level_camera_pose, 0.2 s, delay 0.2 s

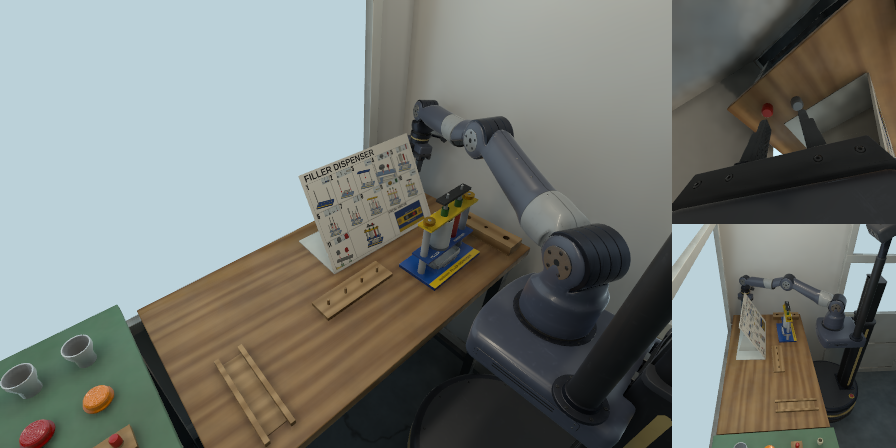R 257 682 1170, -12 99 -5, 31 -1 -95, 42. Base. Camera 778, -2 62 79, 100 3 0
R564670543488599495531499405042 B500500500

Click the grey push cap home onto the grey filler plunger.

R563682538480598491541500409042
